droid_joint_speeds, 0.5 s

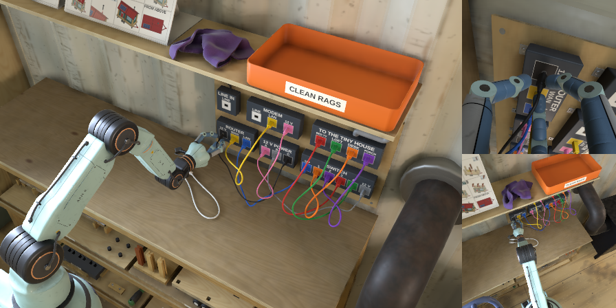R joints 8 46 105 -1 -63 18, 707 -97 137, 99 -12 -9, 5 -28 96, 21, tips 0 -20 146, 15 9 146, -16 10 146. Torso joints 283. Base. Camera -338 -801 1298, 61 38 -70, 52 -85 0

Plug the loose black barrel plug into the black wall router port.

[0.04, 0.02, 0.01, -0.10, -0.07, 0.05, 0.86, 0.000, 0.005, 0.001, -0.004, -0.003, 0.001, 0.005, -0.003, 0.001, 0.000, 0.000, 0.000, 0.000]
